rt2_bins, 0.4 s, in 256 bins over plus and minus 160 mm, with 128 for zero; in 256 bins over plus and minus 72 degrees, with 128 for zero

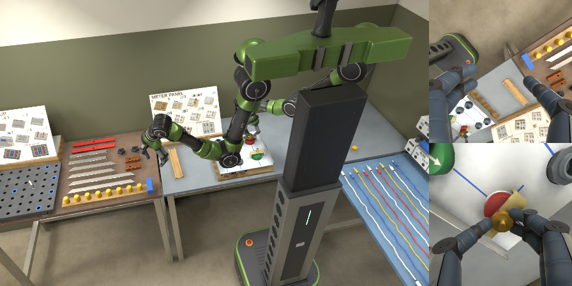R 478 53 114, 0 0 -100, 71 71 0, 21, tips 0 -19 145, 12 20 146, -12 19 146. L 152 636 379, 0 0 -100, 67 74 0, 64, tips 0 41 145, 12 -40 146, -12 -40 146. Base. Camera -908 614 1423, 71 -17 -68, -25 -97 -2

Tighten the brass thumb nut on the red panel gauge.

0 129 128 130 128 127 162 187 128 122 128 128 135 128 128 135 128 128 128 128 128 128 128 126 128 128 128 128 128 128 128 128 128 128 128 128
